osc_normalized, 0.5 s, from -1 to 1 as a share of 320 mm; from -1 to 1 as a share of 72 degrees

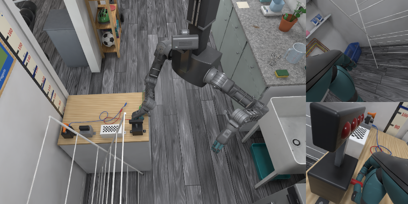R 546 -78 30, 18 17 -97, 69 -72 0, 0, tips 17 37 106, 18 56 108, 7 45 62, -10 43 55. L 385 493 286, 0 0 -100, -100 0 0, 96, tips 15 12 123, 21 -106 124, 4 -106 125, -13 -107 122. Base. Camera 1018 576 1524, -39 -39 -83, -68 73 -2

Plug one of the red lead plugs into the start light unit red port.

[0.001, 0.008, 0.001, 0.002, -0.002, -0.011, 1.00, -0.012, -0.063, 0.053, -0.018, 0.057, 0.057, 0.000, 0.000, 0.000, 0.000, 0.000, 0.000, 0.000, 0.000, 0.000, 0.000, 0.000, 0.000, -1.00, 0.000, 0.000, 0.000, 0.000, 0.000, 0.000, 0.000, 0.000, 0.000, 0.000, 0.000, 0.000, 0.000, 0.000, 0.000]
